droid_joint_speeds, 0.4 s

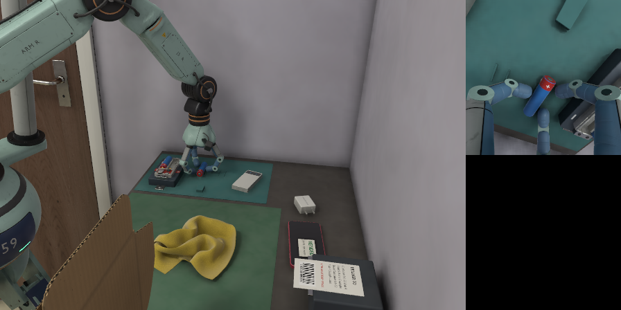R joints -59 47 90 -12 40 -127, 254 483 5, 0 -1 -100, -96 -27 1, 38, tips 0 -27 133, 23 14 133, -23 14 133. Torso joints 258. Base. Camera 795 -449 556, -38 82 -42, 90 43 2

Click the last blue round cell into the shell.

[0.00, 0.00, -0.01, 0.00, 0.01, 0.00, 0.82, 0.000, 0.012, 0.000, -0.017, -0.010, 0.000, 0.017, -0.010, 0.000, 0.000, 0.000, 0.000, 0.000]
